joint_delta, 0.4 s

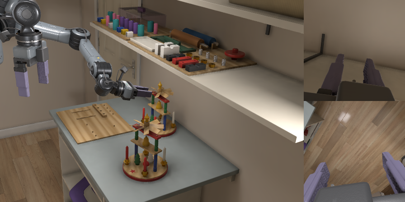R joints 141 -7 133 76 73 57 -147, 540 -374 662, 0 0 -100, 0 -100 0, 94. L joints 76 27 -96 79 -29 -84 -47, 728 241 422, 80 55 -24, -57 82 1, 36. Torso joints 768. Base. Camera 1068 -1207 1043, -19 89 -41, 97 23 4

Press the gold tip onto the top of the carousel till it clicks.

done
